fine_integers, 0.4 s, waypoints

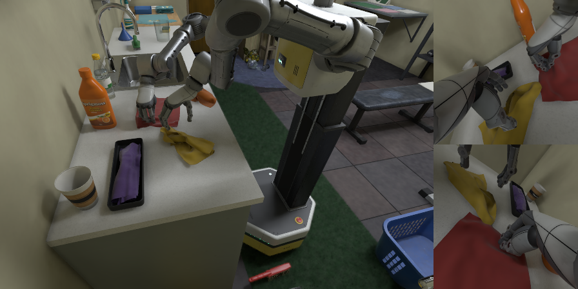R 673 -119 932, 1 1 -100, 36 93 1, 0, tips 18 49 134, 26 57 136, 6 53 134, -11 51 132. L 574 20 1003, 2 0 -100, -98 -18 -2, 74, tips 11 -6 134, 24 -96 136, 7 -96 135, -12 -97 132. Base. Camera 641 734 1505, -23 -72 -66, -96 28 3
67254,-11855,93156,5732,30838,212,0,1839,4946,13371,2608,5658,13601,595,5312,13421,-1146,5109,13158,57411,2008,100257,-24076,19976,-156,7439,1122,-555,13383,2442,-9619,13550,654,-9611,13500,-1171,-9677,13175,0,0,0

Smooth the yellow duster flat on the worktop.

67186,-12111,92276,5755,30857,54,0,1938,6377,12747,2244,4632,13086,585,5111,13327,-1147,5101,13158,58537,785,98448,-24379,19578,-103,8683,1022,45,13383,2442,-10219,13551,654,-10311,13500,-1171,-10377,13175,18,8,-1
